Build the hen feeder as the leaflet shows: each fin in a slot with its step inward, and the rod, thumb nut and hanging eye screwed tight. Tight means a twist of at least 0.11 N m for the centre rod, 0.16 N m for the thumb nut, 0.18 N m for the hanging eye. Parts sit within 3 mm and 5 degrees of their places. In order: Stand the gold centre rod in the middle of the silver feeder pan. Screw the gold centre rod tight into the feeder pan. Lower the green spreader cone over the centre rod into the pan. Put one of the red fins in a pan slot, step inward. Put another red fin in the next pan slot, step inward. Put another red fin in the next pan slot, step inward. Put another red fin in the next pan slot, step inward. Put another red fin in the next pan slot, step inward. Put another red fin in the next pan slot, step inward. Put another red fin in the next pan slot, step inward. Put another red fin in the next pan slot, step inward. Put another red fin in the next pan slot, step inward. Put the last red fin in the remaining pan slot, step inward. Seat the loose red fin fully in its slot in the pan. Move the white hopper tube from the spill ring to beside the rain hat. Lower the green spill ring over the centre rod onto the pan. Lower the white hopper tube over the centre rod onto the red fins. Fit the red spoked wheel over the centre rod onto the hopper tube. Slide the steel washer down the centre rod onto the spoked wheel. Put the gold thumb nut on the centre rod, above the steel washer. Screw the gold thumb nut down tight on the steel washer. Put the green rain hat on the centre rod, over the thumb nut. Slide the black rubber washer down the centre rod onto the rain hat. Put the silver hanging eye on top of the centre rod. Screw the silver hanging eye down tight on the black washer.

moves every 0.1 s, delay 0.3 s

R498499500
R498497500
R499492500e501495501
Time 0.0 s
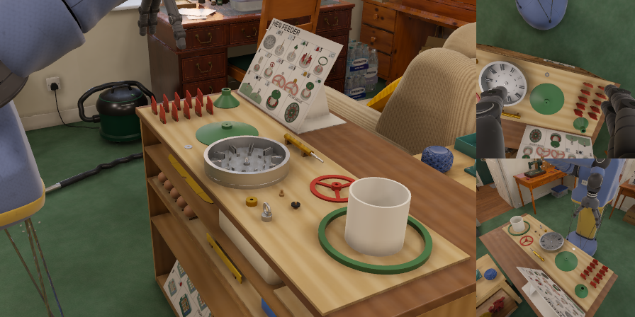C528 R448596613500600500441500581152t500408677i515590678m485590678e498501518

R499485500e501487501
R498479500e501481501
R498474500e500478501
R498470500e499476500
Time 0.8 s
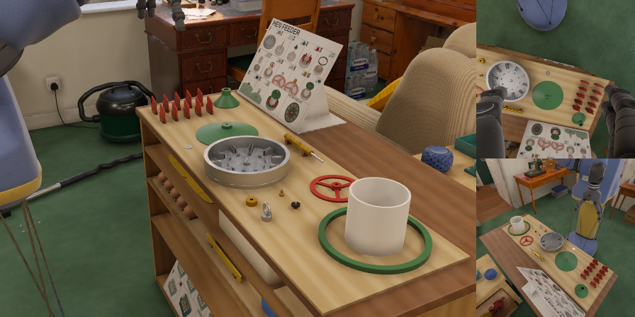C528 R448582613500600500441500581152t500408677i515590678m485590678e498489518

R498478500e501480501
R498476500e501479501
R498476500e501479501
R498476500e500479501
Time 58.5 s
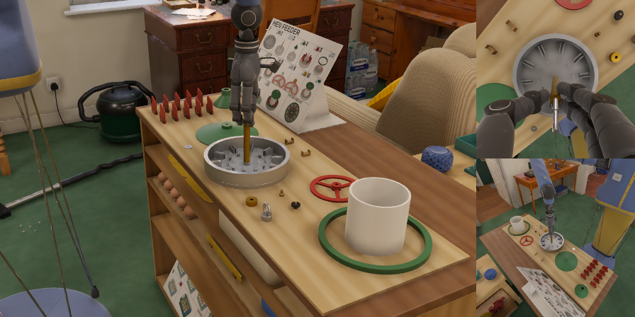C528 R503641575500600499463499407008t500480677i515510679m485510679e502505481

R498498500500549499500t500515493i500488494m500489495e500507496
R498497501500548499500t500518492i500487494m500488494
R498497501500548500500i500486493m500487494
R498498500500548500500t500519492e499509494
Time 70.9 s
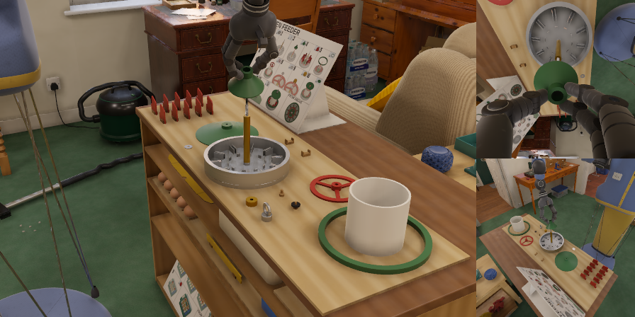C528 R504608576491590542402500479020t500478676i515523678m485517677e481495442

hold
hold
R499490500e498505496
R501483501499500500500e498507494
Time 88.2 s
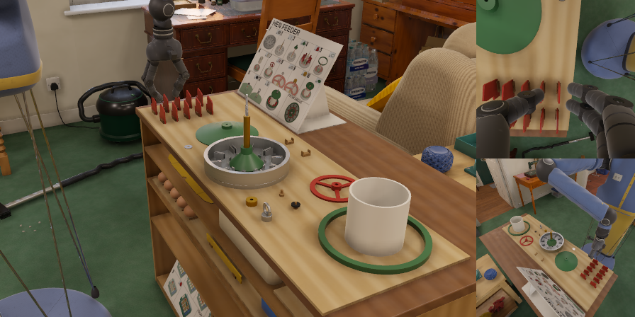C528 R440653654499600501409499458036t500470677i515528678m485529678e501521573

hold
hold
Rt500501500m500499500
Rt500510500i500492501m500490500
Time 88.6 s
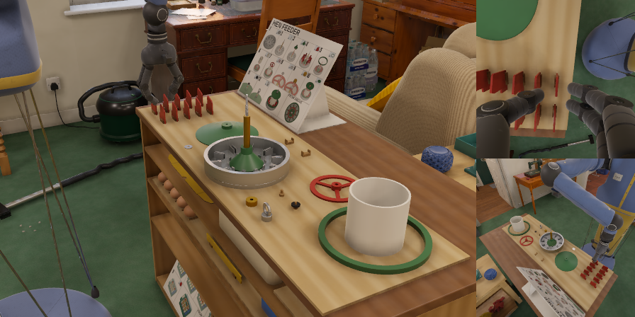C528 R437657658500600500410500456036t500470677i515528678m485529678e497525582

Rt500502499i500499500m500498499
Rt500507498i500495499m500495499
Rt500505500i500494500m500495500
Rt500504500i500496500m500496500
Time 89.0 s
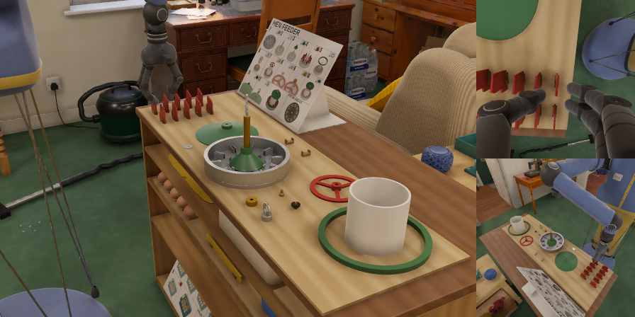C528 R437657658500600500410500456032t500472677i515527678m485526678e497525582

R499501501t500503501i500496501m500496501
R498508500t500502500i500498500m500498500
R498516499t500507497i500494498m500494498
R498520499t500502499i500498499m500498499
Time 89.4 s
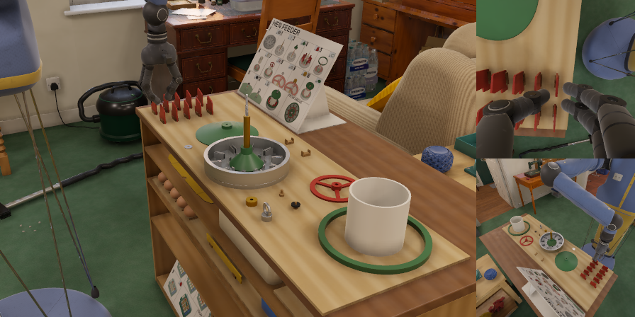C528 R437657658500600500410500456018t500479676i515520678m485520678e497524582

R498518500t500505499i500496499m500496499
R499510500t500498501i500501500m500501500
Rt500502500i500497500m500498500
Rt500497501i500501501m500502501
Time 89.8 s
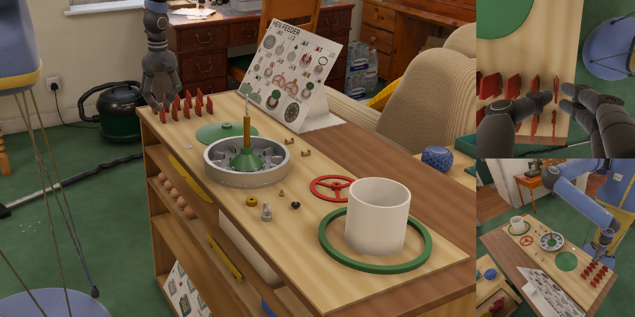C528 R437664657500600500410500456010t500484675i515516677m485516677e497529583

R498499500t500497501i500501501
hold
hold
R499499500500499500500t500504500i500496500m500496500
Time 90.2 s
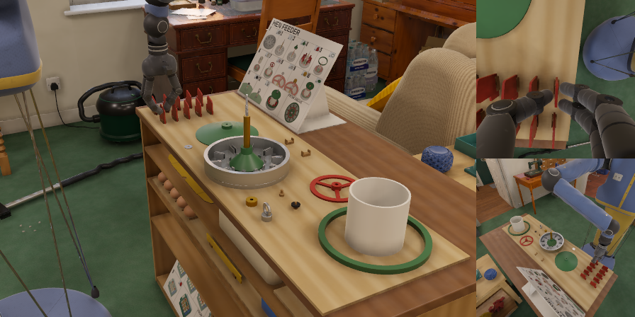C528 R437666657500600500410500456010t500484675i515516677m485516677e497531583

hold
Ri500495500m500496500
Rt500504500i500495500m500496500
Ri500496500m500496500
Rt500504500i500495500m500495500
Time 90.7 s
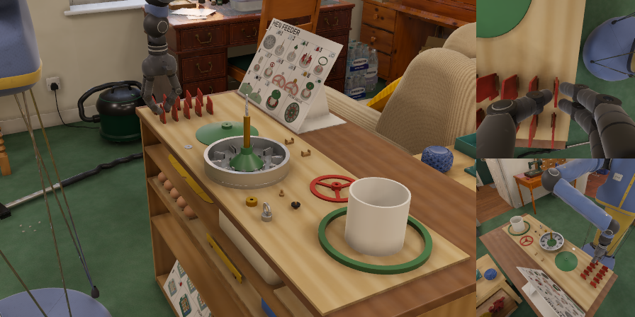C528 R437666657500600500410500456007t500484676i515514678m485514678e497531583

Rt500501499i500498499m500499499
Rt500505498i500496498m500496498
Rt500510495i500493496m500493496
R499498501t500511495i500492496
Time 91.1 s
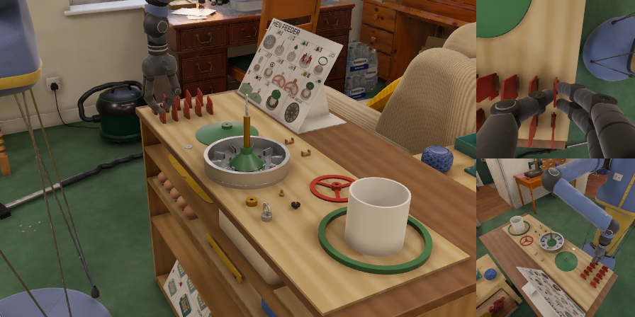C528 R437666657500600500410500455001t500487677i515510678m485511678e497531583

R499489501m500492497
R499479500i500492497
R499470500
R500466499500499500500e501473496
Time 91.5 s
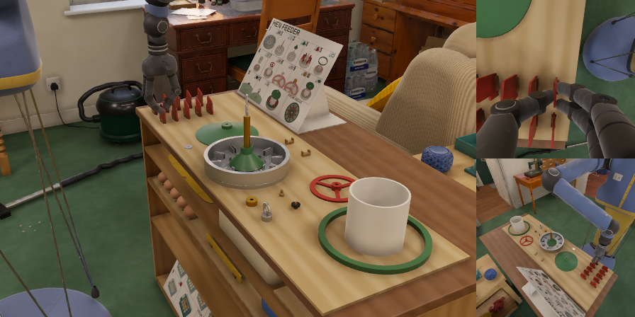C528 R437666657500600500410500455000t500488676i515510678m485510677e497531583

R506470494499493500500e503474491
R514479488499485500500e507478482
R524488479499475500500
R533491472500466500500
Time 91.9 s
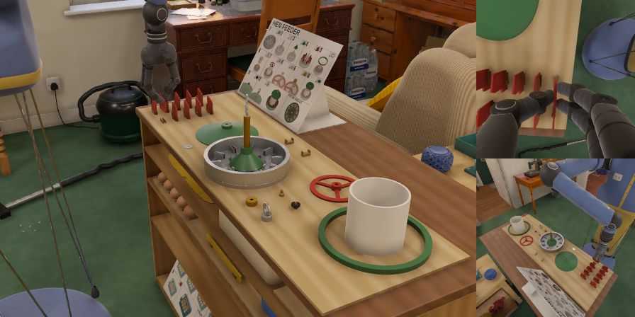C528 R437655657500600501411500455000t500488676i515510678m485510677e498523581

R537496467499462501500
R539497466499460501500
R538499467499460500500e509483461
R538498468499460500500e507480462
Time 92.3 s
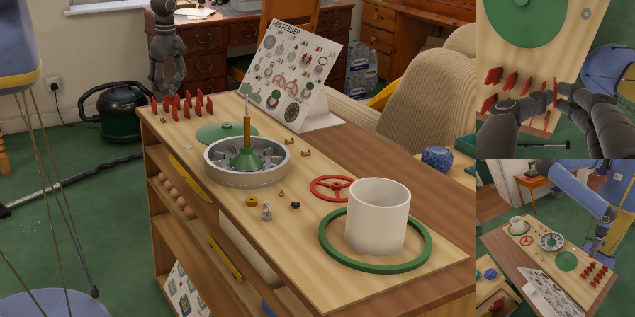C528 R446648649500600500431500428000t500488676i515510678m485510677e501514570

R537498468499460500500e505482464
R539498467499459499500e505483462
R539499466499459499500e503483465
R538499466499460499500
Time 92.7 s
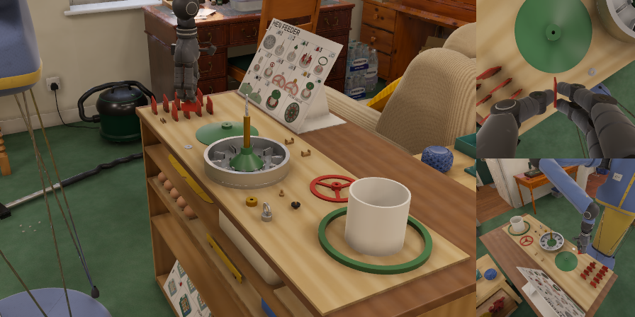C528 R463648634499600499482499402000t500488676i515510678m485510677e505506554

R538498467499460499500
R538498467499459499500
R538498467499459499500e499486467
R537499467499460499500e498487468
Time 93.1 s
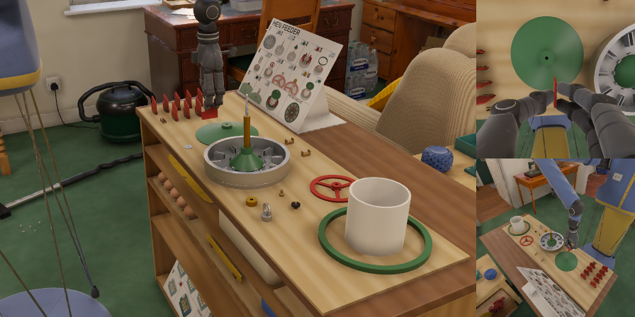C528 R480648620501600498540498408000t500488676i515510678m485510677e507499539

R534500470499463499500e500496465
R529503474500468499500e503514460
R523506480500477499500e504526464
R512511489500487499500e504527478
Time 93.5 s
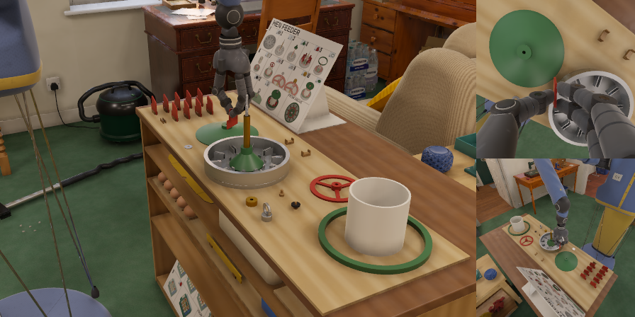C528 R496648605503600498584496446000t500488676i515510678m485510677e506492525

R504510497499494499500e504519490
R499505501e502508500
hold
hold
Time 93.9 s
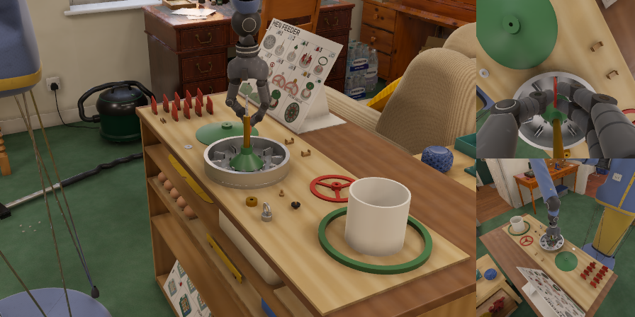C528 R506651596504600499598496479000t500488676i515510678m485510677e507500511

hold
hold
R501503499e502511494
R501507498500499499500e502516494
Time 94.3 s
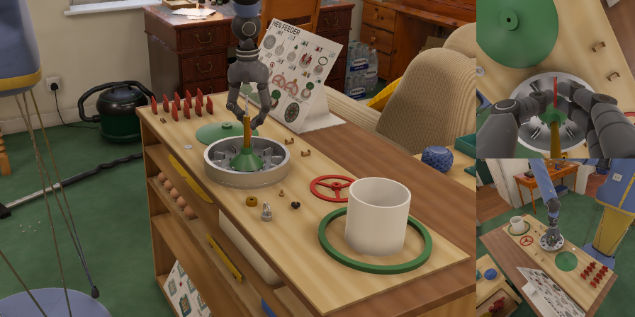C528 R506653596504600499598496480000t500488676i515510678m485510677e507501511

R500510498e502519495
R499511500e502520496
R499511501e502518499
R499511501
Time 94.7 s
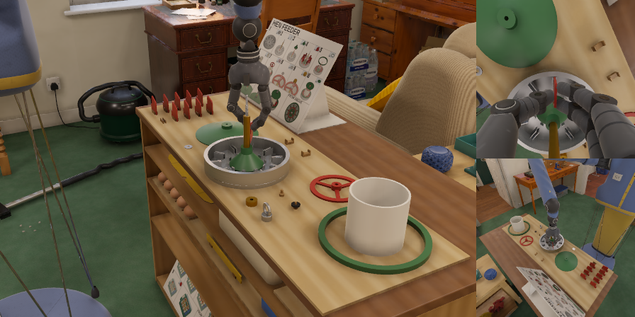C528 R507654596505600499598495481000t500488676i515510678m485510677e508504510

R499510501
R499510500
R499506500
R499501500
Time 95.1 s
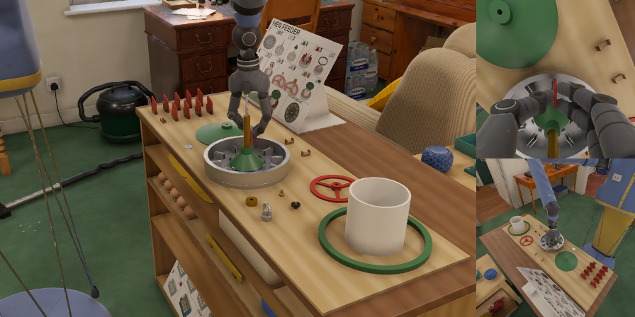C528 R507660596505600499598495481000t500488676i515510678m485510677e509510509

hold
hold
Rt500505498i500496498m500496498
Rt500499500i500499500m500499500
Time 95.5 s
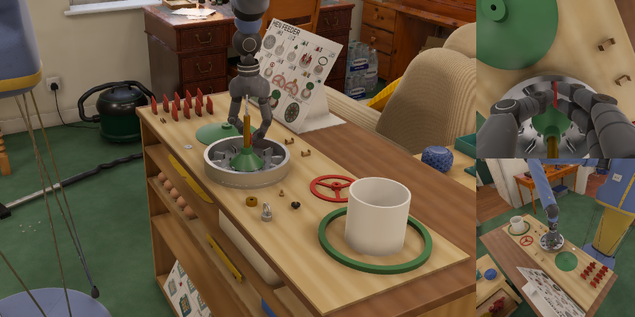C528 R507663595505600499598495481000t500488675i515510678m485510678e509513510

Rt500498500i500502500m500502500
R499497501t500497500i500503500m500503500
R499489501t500497500i500504500m500504500
R498480501500501500500
R495476504500504500500i500504500m500503500
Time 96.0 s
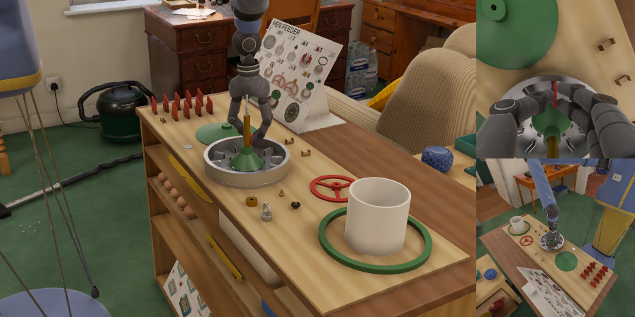C528 R507663595505600499598495481002t500486676i515511678m485511678e509513510

R490479508499509501500t500498500
R482484518499519501500m500502500
R475490527500528501500
R469495533500534501500t500499501e503509532
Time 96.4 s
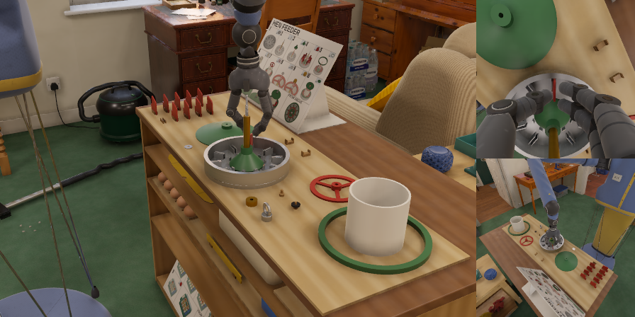C528 R507656596505600499598495479009t500484676i515515678m485515678e508509508

R466498536500538500500
R464500538501540500500
R464501537501541501500
R464500537501541501500
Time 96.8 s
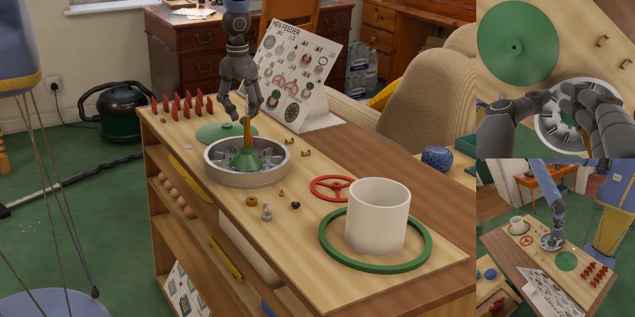C528 R498652606503600497584496445012t500482676i515516678m485517678e509510518

R463500538501542500500e498518538
R463501539501542500500e497516538
R463500538501542500500
R462500538501542500500
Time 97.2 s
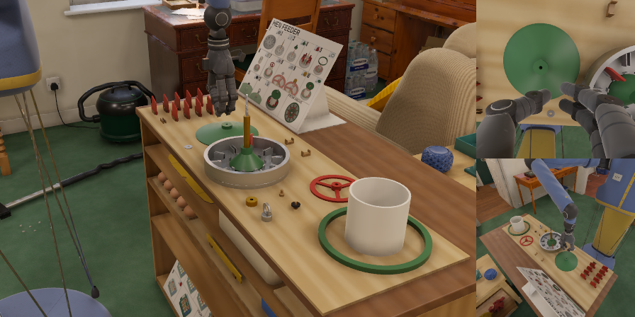C528 R485652620501600497545497411013t500481677i515516678m485517678e510517533

R462501538501542500500
R463501539501542500500
R463501538501542500500e489519539
R465501536501539499500
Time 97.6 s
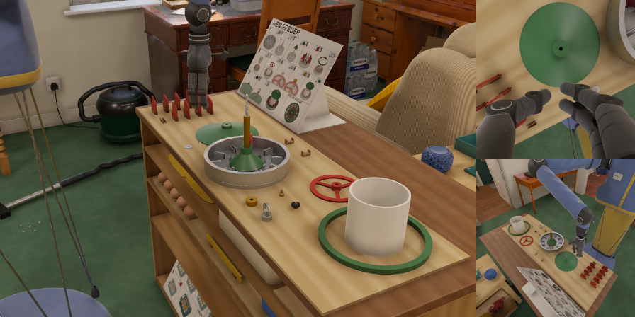C528 R468653638499600498478498402013t500481677i515516678m485517678e508524550

R468503532501535499500e486497541
R477505524501526499500e488496532
R485507515500517500500e492505519
R492506507500509500500e497507507
